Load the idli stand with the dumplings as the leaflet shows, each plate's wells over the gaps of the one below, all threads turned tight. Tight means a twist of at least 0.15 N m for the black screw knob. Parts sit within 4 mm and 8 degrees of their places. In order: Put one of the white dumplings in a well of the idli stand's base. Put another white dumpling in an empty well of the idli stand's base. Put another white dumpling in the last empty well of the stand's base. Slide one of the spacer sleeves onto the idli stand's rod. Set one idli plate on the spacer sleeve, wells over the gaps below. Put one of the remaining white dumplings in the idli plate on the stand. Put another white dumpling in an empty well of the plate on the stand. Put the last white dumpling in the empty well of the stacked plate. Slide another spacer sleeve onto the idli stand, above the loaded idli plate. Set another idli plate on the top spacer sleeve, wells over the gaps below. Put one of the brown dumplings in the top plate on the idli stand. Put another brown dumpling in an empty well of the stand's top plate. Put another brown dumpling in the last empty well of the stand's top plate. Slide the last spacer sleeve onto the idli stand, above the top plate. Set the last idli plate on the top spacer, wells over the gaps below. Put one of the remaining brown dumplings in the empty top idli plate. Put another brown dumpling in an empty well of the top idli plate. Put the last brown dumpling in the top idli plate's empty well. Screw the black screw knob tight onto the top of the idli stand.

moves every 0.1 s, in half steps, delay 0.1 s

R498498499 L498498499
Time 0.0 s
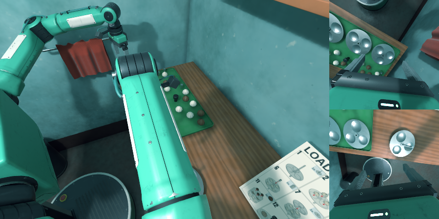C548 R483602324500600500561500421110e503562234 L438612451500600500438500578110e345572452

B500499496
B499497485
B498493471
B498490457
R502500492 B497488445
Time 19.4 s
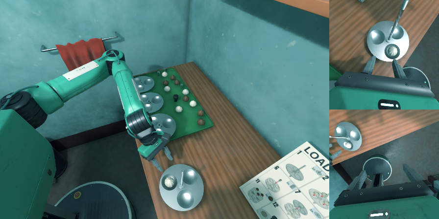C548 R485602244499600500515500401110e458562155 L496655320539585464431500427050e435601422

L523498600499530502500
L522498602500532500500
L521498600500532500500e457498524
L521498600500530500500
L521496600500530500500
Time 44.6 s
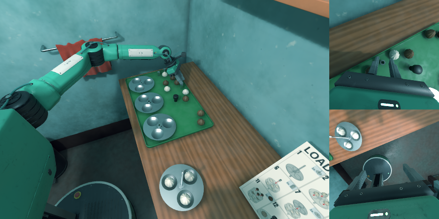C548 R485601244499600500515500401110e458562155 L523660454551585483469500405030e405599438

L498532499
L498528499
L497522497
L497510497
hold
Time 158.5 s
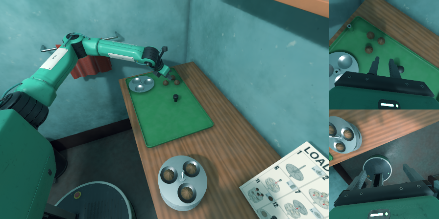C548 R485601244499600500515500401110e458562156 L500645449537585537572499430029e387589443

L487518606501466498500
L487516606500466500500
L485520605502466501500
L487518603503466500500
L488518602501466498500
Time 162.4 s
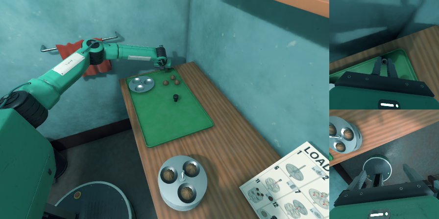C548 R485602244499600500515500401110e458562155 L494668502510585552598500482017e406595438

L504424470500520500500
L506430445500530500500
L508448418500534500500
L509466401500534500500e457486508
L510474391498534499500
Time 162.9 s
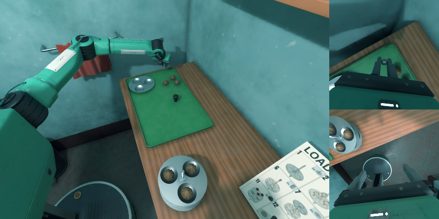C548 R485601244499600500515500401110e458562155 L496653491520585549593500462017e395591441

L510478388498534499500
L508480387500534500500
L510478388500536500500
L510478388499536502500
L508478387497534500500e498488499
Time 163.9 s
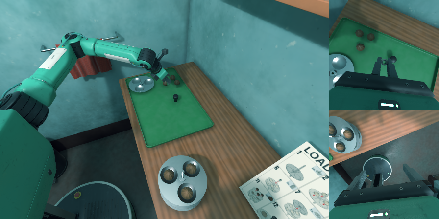C548 R485601244499600500515500401110e458562156 L501641431546585528551501414017e386588443

L507478386499536502500e525482495
L508476387500536500500e533476491
L507478389500534500500e537478489
L505478387498534499500e539480488
L505478387498534499500e543480486
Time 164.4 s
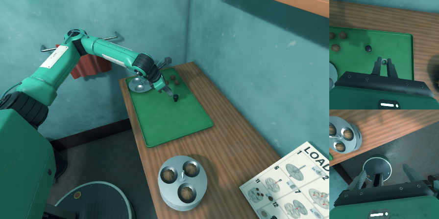C548 R485602244499600500515500401110e458562156 L503636401552585512521501402017e393584441

L504478389500534500500e548478483
L504478389500536500500e555480478
L505476387500536500500e556476476
L504478389499534502500e559478473
L504478389497534500500e561478467
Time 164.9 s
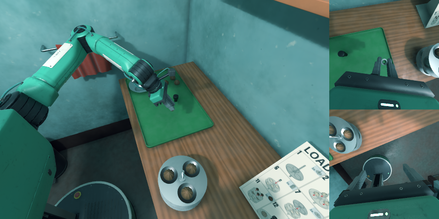C548 R485601244499600500515500401110e458562156 L505630370553585494488501401017e406578436

L504478389498534499500e559476466
L504476392498534499500e560476462
L503478390500534500500e564480457
L503480390500534500500e565482453
L501478389498534499500e563482449
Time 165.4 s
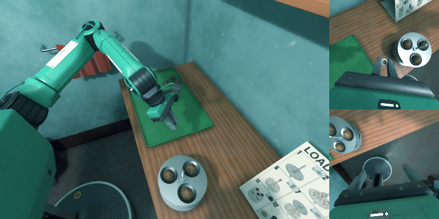C548 R485602244499600500515500401110e458562156 L506625340548585478457500410017e422571426

L501478389498534499500
L501478392500534500500
L502480398500534500500
L501492418498526499500
L498510452498516499500
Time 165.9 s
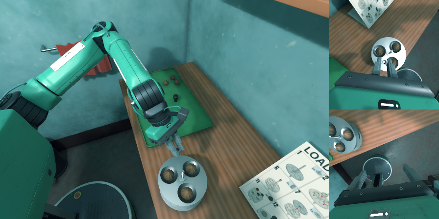C548 R485602244499600500515500401110e458562156 L507620310538585464431500428017e439567411

L498516480
L498508496e505500494
L497500500
hold
hold
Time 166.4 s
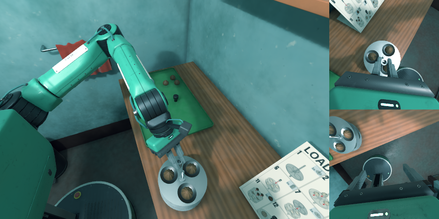C548 R485602244499600500515500401110e458562155 L507622303536585461426500433017e443568407

hold
hold
L496500505
hold
hold
hold
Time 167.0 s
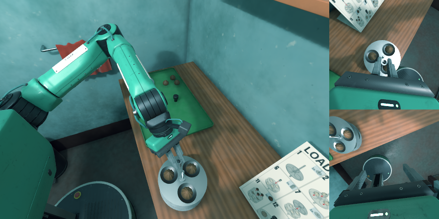C548 R485602244499600500515500401110e458562155 L507622304536585461426500433017e443568408

hold
L501500498
L504500495
L505500494
L505500494
L505502494
L506502492
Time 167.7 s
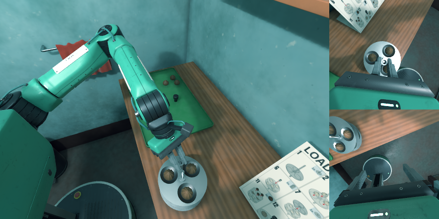C548 R485602244499600500515500401110e458562155 L508623302535585461426500433017e444568406

L506500492
L504500493
L502504494
L503506497
L500508500
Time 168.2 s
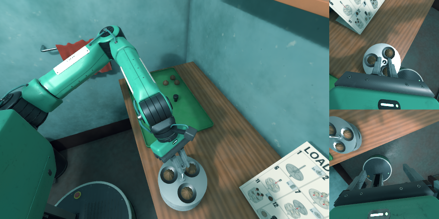C548 R485602244499600500515500401110e458562155 L510624300535585461426500433017e446569404

L499508502
L497510500
L497508500
L497504500
hold
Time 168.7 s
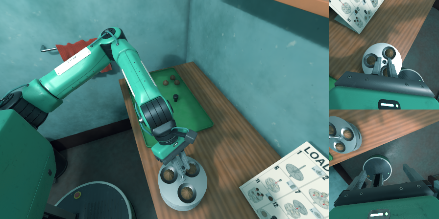C548 R485602244499600500515500401110e458562155 L511627300536585461426500433017e447570404

hold
L497518500
L497538500
L499546502
L499542502
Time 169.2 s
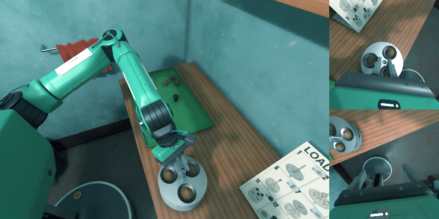C548 R485602244499600500515500401110e458562155 L511631300536585461426500433017e448572404

L497532500e507510495
L497522500500502500511e505508497
L497510500
hold
hold
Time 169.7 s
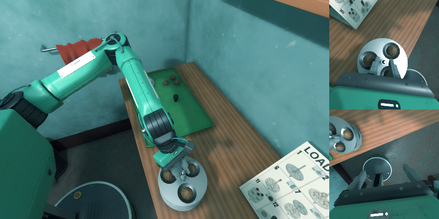C548 R485602244499600500515500401110e458562155 L511639300535585461425500434028e449576404

L496496502
L486486514
L472476534500498500508
L463478563500494500500
L460488586500492500500
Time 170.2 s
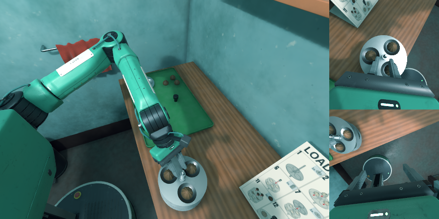C548 R485602244499600500515500401110e458562155 L507636305536585461426500433036e446575407

L462500599500490500500e427506569
L464508603500488500500e421514570
L467510602500488500500e418522567
L467512602500488500500e413520560
L465512604500488500500
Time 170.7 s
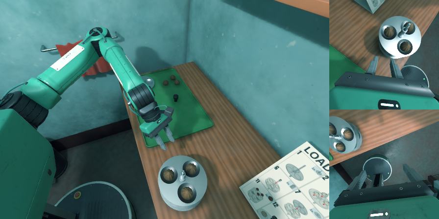C548 R485602244499600500515500401110e458562155 L498638332540585465433500425036e425578426

L465510604500488500500
L467510602502488501500
L467512602502486501500e408526535
L467512602500488500500e406526528
L467512602500488500500
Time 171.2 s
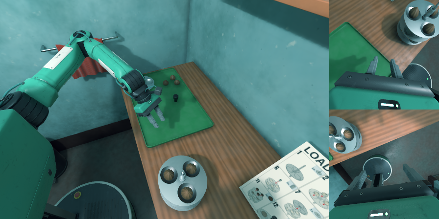C548 R485601244499600500515500401110e458562156 L489641361544585470443500418036e398585440

L467512602502488501500
L467512602502488501500
L467510602500488500500
L467510602500486500500
L467510602500486500500
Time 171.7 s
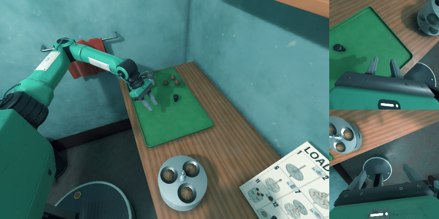C548 R485602244499600500515500401110e458562156 L480644390547585475453500412036e372595444

L467510602500488500500
L467510602502488501500
L467512602502488501500
L468510601500488500500e451522487
L467510602500488500500e456524490
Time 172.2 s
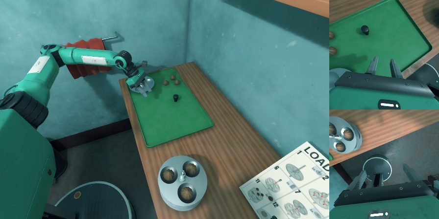C548 R485601244499600500515500401110e458562156 L472648419549585480463500407036e353601442

L467510602500488500500e466518490
L467512602502486501500e471512491
L468510601503486500500e475508492
L468510601501488498500e484506494
L468510598500488500500e488508495
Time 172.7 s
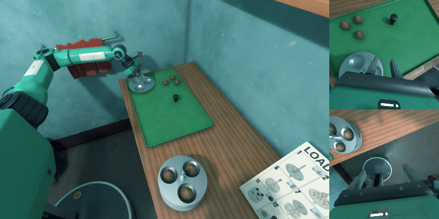C548 R485602244499600500515500401110e458562156 L463651447551585486474500403036e342606440

L470510592500488500500
L479520563502492501500
L487526531
L495516509
L497504500
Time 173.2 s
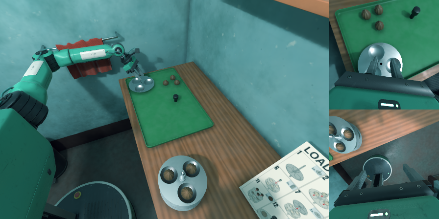C548 R485602244499600500515500401110e458562156 L457657465552585490481499402036e341607439

hold
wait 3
L501496496
L502496494
hold
hold
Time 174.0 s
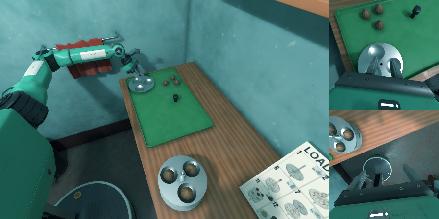C548 R485601244499600500515500401110e458562156 L458657465552585490481500402036e341607439

L497496497
hold
L496502502
L492514506
L491526508
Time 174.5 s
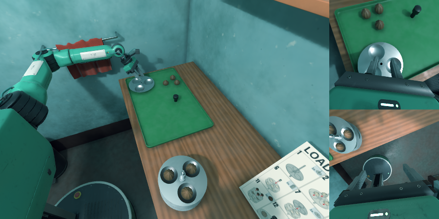C548 R485601244499600500515500401110e458562156 L457658465552585490481500402036e341607439

L492536504
L497538500
L498532499500498500500
L500520497
hold
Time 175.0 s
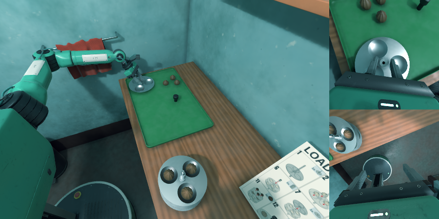C548 R485601244499600500515500401110e458562156 L456667466552585490482500402036e341606439

hold
L497496497501500498479
hold
hold
hold
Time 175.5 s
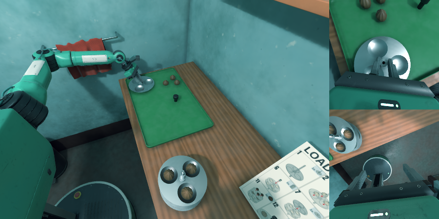C548 R485601244499600500515500401110e458562156 L456668466552585491482500402023e340606439

L498494499
L498478499e500504500
L500454497500500500490e498510499
L505430481500504500500
L512418461500508500500
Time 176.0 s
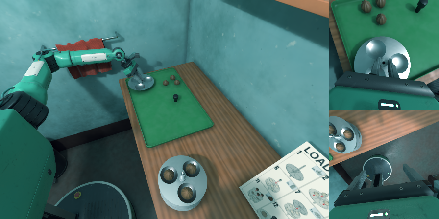C548 R485601244499600500515500401110e458562156 L456662466552585490482500402022e340607439

L519432433500510500500
L527452411500512500500
L532468402500512500500
L532472399500510500500e525496508
L532474399498510499500
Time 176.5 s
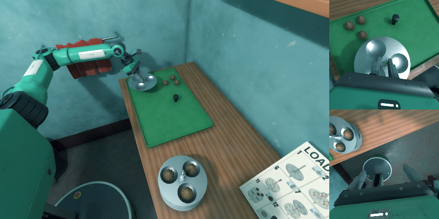C548 R485602244499600500515500401110e458562156 L463648445551585486472500404022e342605439

L532472399498510499500
L530474398500510500500
L532474399500512500500
L532472399500512500500
L532472399500510500500
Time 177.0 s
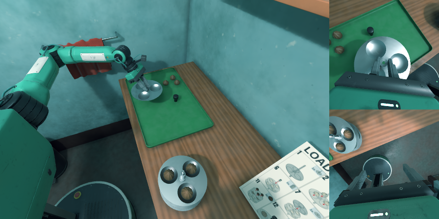C548 R485601244499600500515500401110e458562156 L473642418549585480463500407022e352602442

L529474399500510500500
L531474401498510499500
L532474399498510499500e575466500
L532472399500510500500
L531470401501510498500
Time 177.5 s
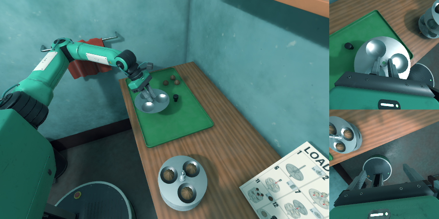C548 R485601244499600500515500401110e458562156 L482635390547585476454500411022e369595444

L531476401500510500500
L531474401498512499500
L531472401498512499500e592458477
L531474401500510500500e594454472
L531474401501510498500e593458466
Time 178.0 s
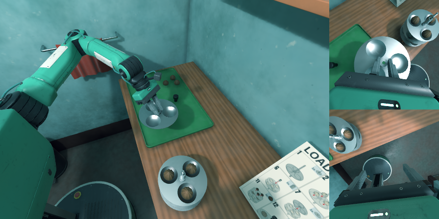C548 R485602244499600500515500401110e458562156 L491629363544585471446500416022e393584441

L532474399500510500500e592462462
L531472401498510499500e590464455
L531472401498510499500e586464450
L531474401500510500500
L531474403501510498500
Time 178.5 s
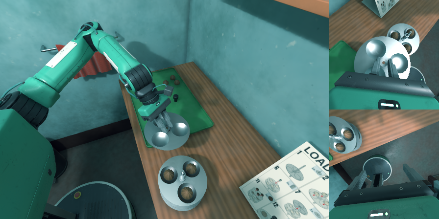C548 R485602244499600500515500401110e458562156 L500623335541585467438500422022e418573430

L531474403500510497500
L531474403498510499500
L529476402500510500500e570478428
L527494408500510500500e563484430
L524514421498512499500e556502440
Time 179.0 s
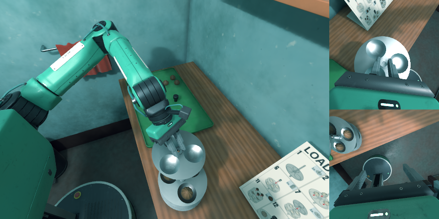C548 R485602244499600500515500401110e458562156 L508617308538585464431500428022e439566411

L514530452
L504536483
L498524499
L497506503
hold
